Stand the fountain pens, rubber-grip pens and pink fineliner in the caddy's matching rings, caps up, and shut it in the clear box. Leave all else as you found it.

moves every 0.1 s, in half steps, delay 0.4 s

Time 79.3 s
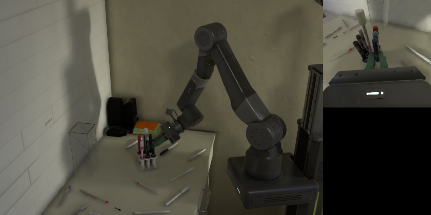C525 R483719624418551474470500595013e547596630

R500498498
hold
hold
hold
hold
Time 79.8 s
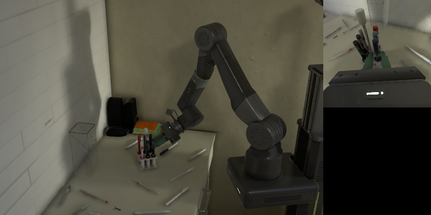C525 R484719624418551474470500595023e546597630

hold
R519488504
R537472511
R546448517497498497500
R539428518494498489500
R509416514490500482500
R477414505489502476500
R449420499490504473500
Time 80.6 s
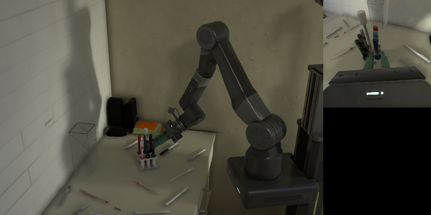C525 R487717626418551474470500595020e550594629

R433430494492508473540
R419444483494512471540
R410454472498514472540
R403466465502516473540
R399474460505520474540
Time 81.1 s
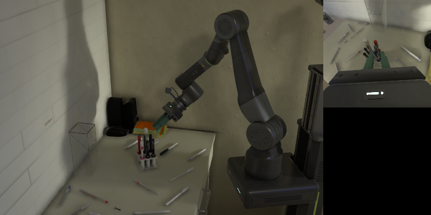C525 R486697628427561470471513595020e564580611

R396480455508522478540
R396482453510524479540
R395484451515526483521
R397486450516528486500
R406488454516528490500
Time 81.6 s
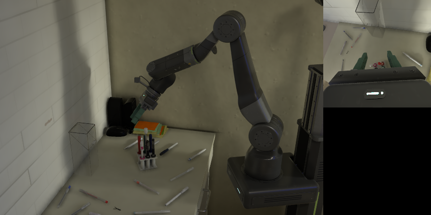C525 R462685622441578477488519597067e558579597

R421490464515526495500
R443490473514520497500
R464492483510514500500
R484496491
hold
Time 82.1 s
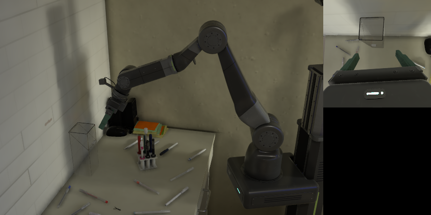C525 R434682609452588500513507599110e541586586

hold
hold
hold
hold
R503498503
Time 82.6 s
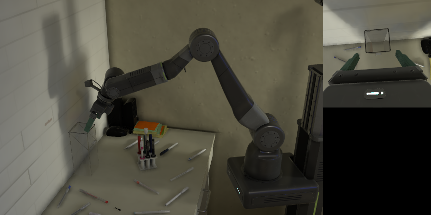C525 R425681605454588512523500597110e535591582

hold
hold
hold
R490516502500502500500
R477534505
R465556509
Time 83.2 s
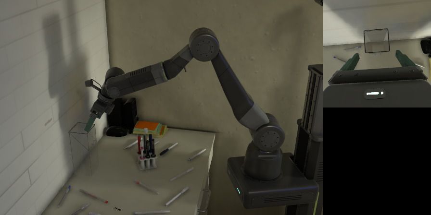C525 R425681605454588511523500597110e535591582

R463566510
R465568509
R469560509
R477544505
R484530503
R494514501
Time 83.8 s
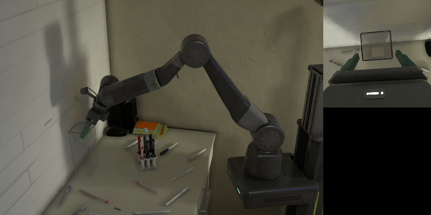C525 R418691607454588512524500597110e526598583

R500504500
hold
R502498500500500500473
R502498500
hold
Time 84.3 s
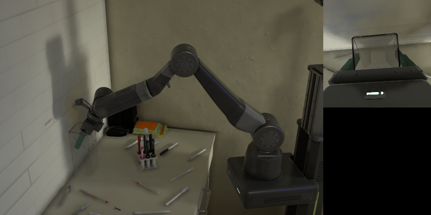C525 R412703609454588512524500597110e518606584

hold
hold
hold
hold
R502498500500500502493
R502498500500500502504
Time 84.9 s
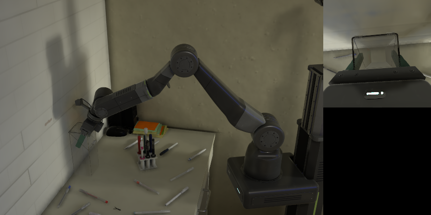C525 R412703609454588512524500597088e518606584

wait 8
R511478496
R523460491500504500500
R537444482500514500500
R547446470500528500500
R551458461500544500500
R552474454500554500500
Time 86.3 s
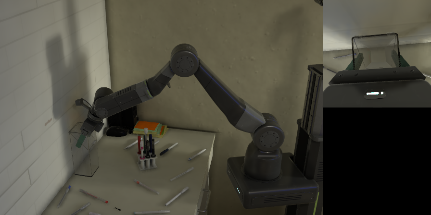C525 R413702609454588512524500597088e519605583

R549488453500558502500
R549492453500560502500
R551496452500560500500
R551498452500560500500
R551502452500558500500
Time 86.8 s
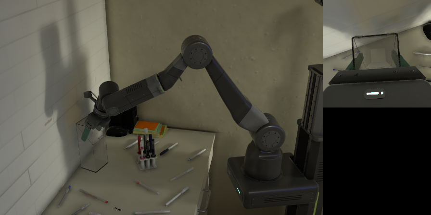C525 R425691600460588525552500585088e529595576

R553504452498558500500
R556510453498560500500
R554516454500558500500
R541534463500544500500
R528548476500528500500
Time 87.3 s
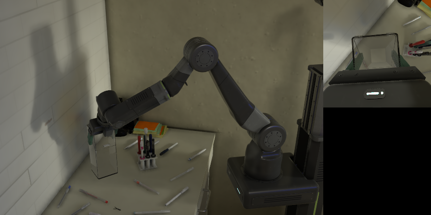C525 R437690588478588543589499546088e531595566

R514546491500514500500
R506534499
R502516502
hold
R500498500
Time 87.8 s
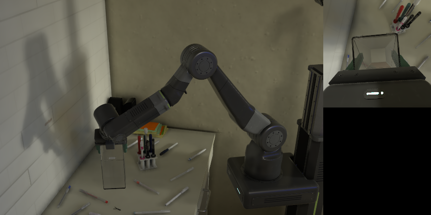C525 R448696577497588548600500506088e528599559

hold
hold
hold
R502500502500500500512
hold
hold
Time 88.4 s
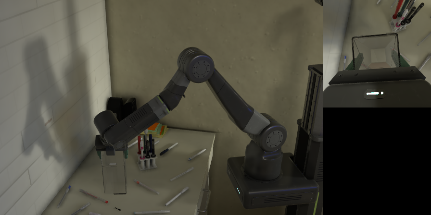C525 R449703577499588548600500502088e526601558

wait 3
R502494500513500501500
R502486498533500501500
R503478493551500501500
R501474494562500503500
R503472493564500503500
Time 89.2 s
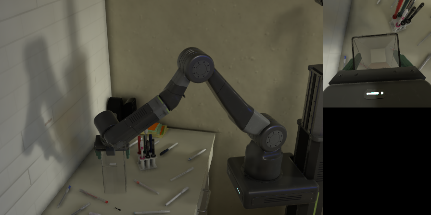C525 R449703577499588548600500502100e526601558

R502470491566500502500
R502470491562500503500
R502474491556500502500
R503480493539500500486
R502490498518500500500
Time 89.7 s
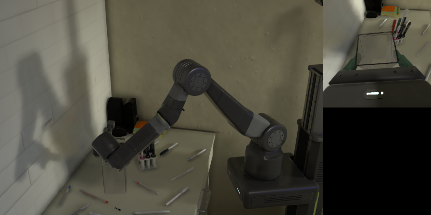C525 R449698576498559581600500502100e522610548

hold
hold
hold
hold
hold
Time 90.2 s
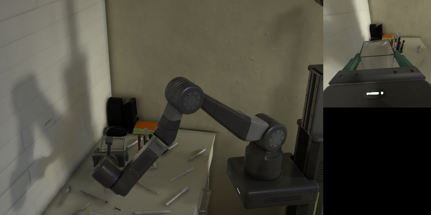C525 R449692573498522598600500502092e516621540

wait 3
R501498504
hold
hold
R503500503
hold
R502498502498500500500
R502492500485500499500
R502484500469500498500
R502476500457500499500
R502474502451500500500
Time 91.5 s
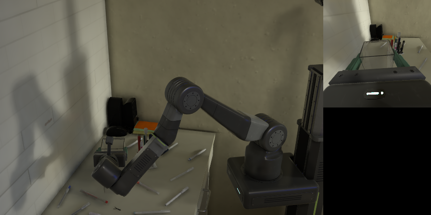C525 R449692574498522598600500502088e516621541

R502474502449500499500
R501474504449500499500
R501474506449500499500
R502474508449500499500
R501474512449500499500
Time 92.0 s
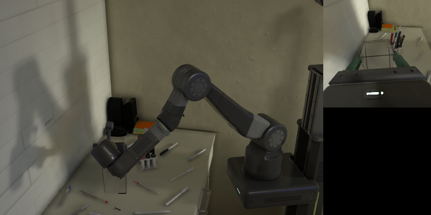C525 R449688573498549587600500502088e523609545

R501476514451500498500
R501478516451500498500
R501480516449500499500
R502482518449500499500
R502482520449500499500
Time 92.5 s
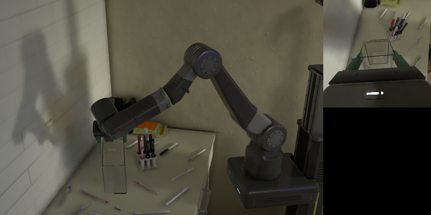C525 R449682575499583555600500503088e532596558

R502484520449500499500
R501486522449502499500
R501490522451502498500
R501492524451500498500
R501494524449500499500
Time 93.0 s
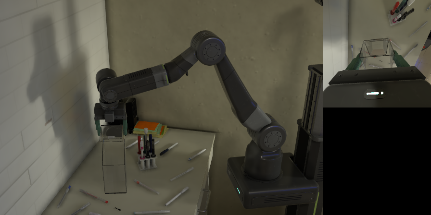C525 R449677579500599511600500503088e537590571

R501496524449500499500
R501500524449500499500
R501504522449500499500
R503508522449500499500
R502510520451500498500
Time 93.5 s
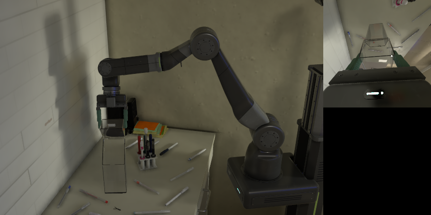C525 R449674585501594465600500503088e535591585

R501510516461500498500
R502510510471500498500
R502506502485500499500
R503504497
hold
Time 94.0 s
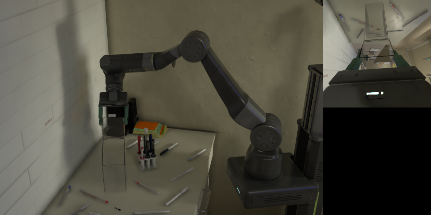C525 R449675592502567426600500502088e528598601

hold
R503502497500500500522
hold
hold
hold
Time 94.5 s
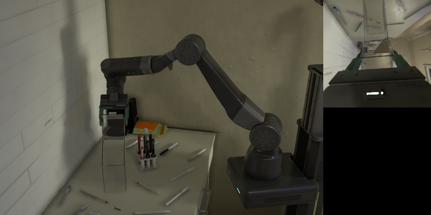C525 R449676593502557418600500502088e525602605

hold
hold
hold
hold
R503498495
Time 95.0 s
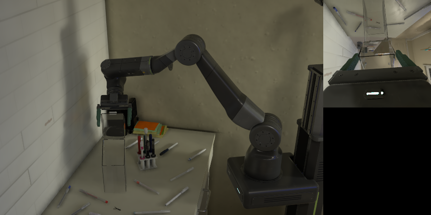C525 R449676593502557418600500502110e525602605

R503498493
hold
R502498498
hold
R502498500
R501488514
R501474533
R507464554506500501500
R514462567515500503500
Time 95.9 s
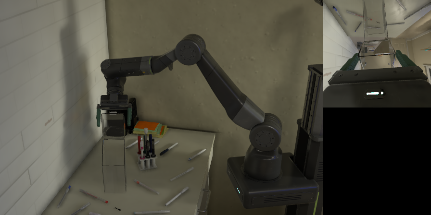C525 R449676593502557418600500502110e525602605

R531482559534498505500
R550510544554496505500
R561526528565492507500
R566532523569490508460
R566534521569488508460
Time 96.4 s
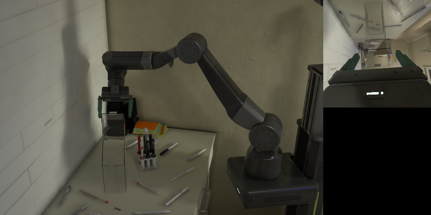C525 R450670603502561421600501502110e527601608

R567534518569486508460
R566532514567482508500
R566530513565480509460
R555524509557480508474
R542518503542482507500
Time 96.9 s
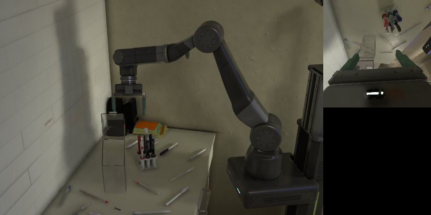C525 R464676612501593464599503510110e543587596

R524510499526488505500
hold
hold
R502500500
hold
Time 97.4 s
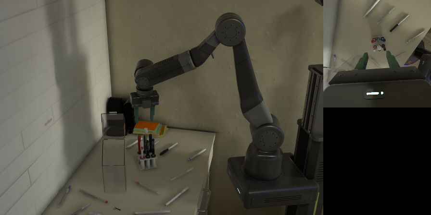C525 R479683615495599515596501527045e558578584

hold
R501522504
R500546508
R498558511
R498552509
R500542508
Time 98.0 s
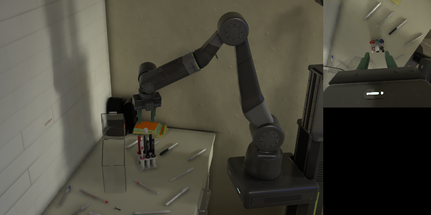C525 R480684615494598519596500530045e559577584

R501530506
hold
R502504500
hold
R502498500500500500460
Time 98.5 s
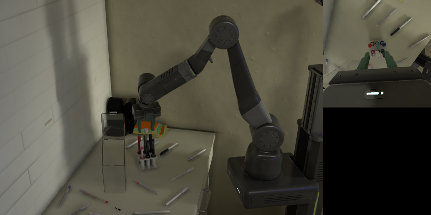C525 R479696618494598519596500529045e551581585

R502498500500500500460
R502498500500500500460
hold
R502498500500500500465
hold
hold
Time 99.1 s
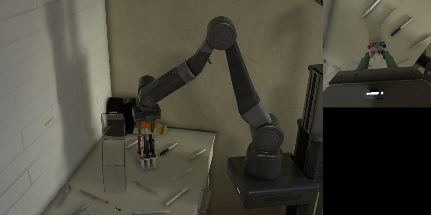C525 R479698618494598519596500529045e550582585

hold
hold
hold
hold
hold
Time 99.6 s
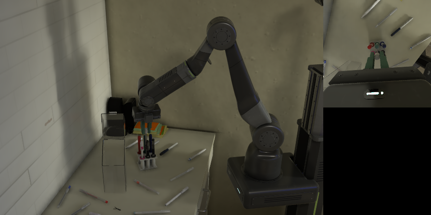C525 R479698618494598519596500529015e550582585

hold
hold
R502478502
R502454498
R501430485500502500500
R499414467500506500500
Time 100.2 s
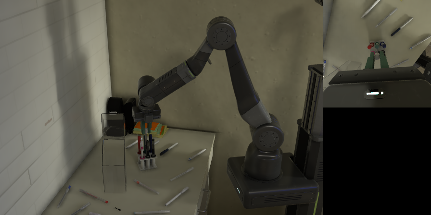C525 R479698618494598519596500529015e550582585

R499406447500510500500
R499406429500512502500
R497408421500514502500
R497410417500514500500
R494414415500514500500
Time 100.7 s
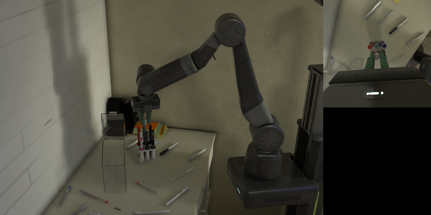C525 R479683614495598519596499527015e557578584

R490416414500514500500
R482416416500512500500
R467420421500510500500
R438436438500508502500
R413458455498508502500
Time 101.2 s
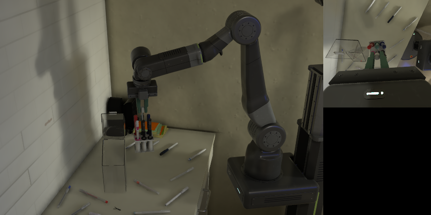C525 R478660592498598520599500514015e567575577

R405482477498508500500
R413500494500506500500
R435508504
R460506506500502502500
R482500504
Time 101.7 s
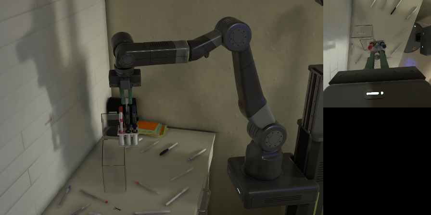C525 R462643575499598520600500506015e557579571

hold
R502500500
hold
hold
hold
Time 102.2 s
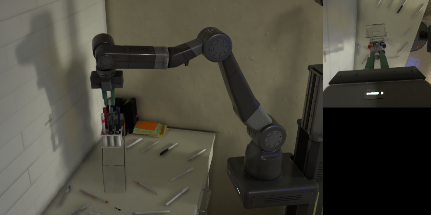C525 R449645576500598520600500503015e542587569

R502508502
R502520502
R502528502
R503528503
R503530505
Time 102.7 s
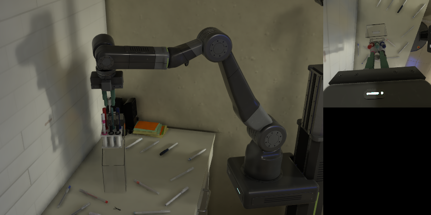C525 R449645576499598520600500503015e542587569

R503530505
R503532505
R501532506
R501534506
R503534503
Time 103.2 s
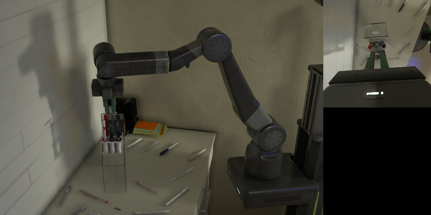C525 R449654577500598520600500503015e542587569

R502534500
R504538499
R502548500
R502556500
R502564500
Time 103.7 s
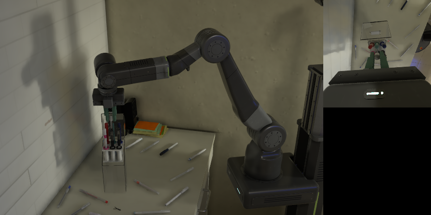C525 R449663578500598520600500503015e540588569

R502566500
R502566502
R502566502
R502560500
R502554500
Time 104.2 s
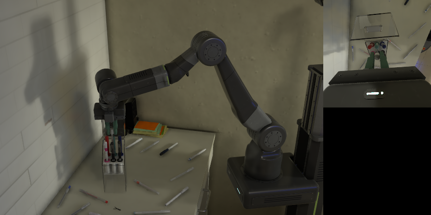C525 R449678577499598520600500503015e537590568

R504540499
R502526500
R502512500
hold
hold
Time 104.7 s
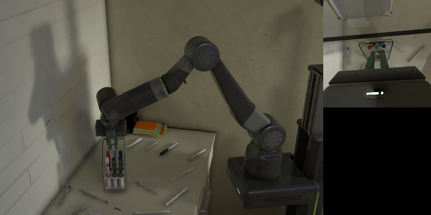C525 R449695578500598520600500503015e532594567

R502500502500500500517
hold
hold
hold
R502498500
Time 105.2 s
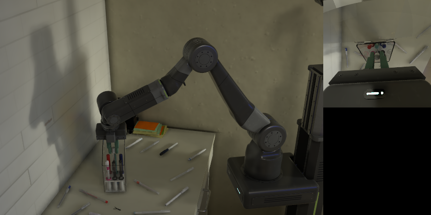C525 R449698577500598520600500503015e530595567

hold
hold
hold
hold
hold
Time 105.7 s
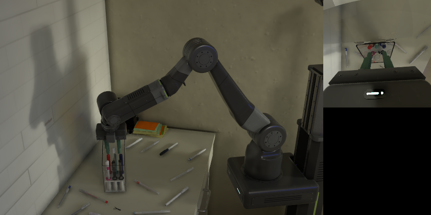C525 R449698578500598520600500503032e530595567

hold
hold
hold
hold
hold
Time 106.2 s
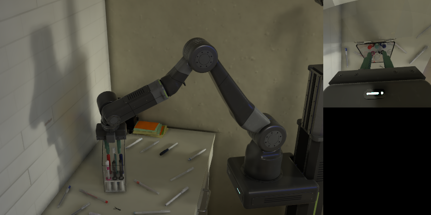C525 R449698577500598520600500503032e530595567

hold
hold
hold
hold
R503476495
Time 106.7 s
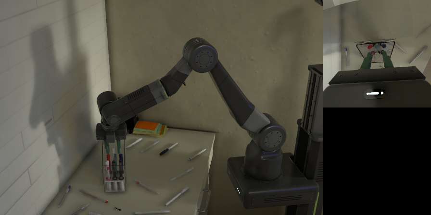C525 R449698577500598520600500503032e530595567

R502452491
R503428485498500500500
R501414485494500499500
R500396498473502498500
R501388512452502496540
R500390529438502499540
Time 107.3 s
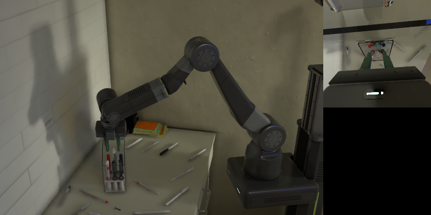C525 R449693577500598520600500503032e532594567

R500400537434500500540
R497418554433500500540
R497440570430500498540
R498480588430500498538
R500520596434500498500
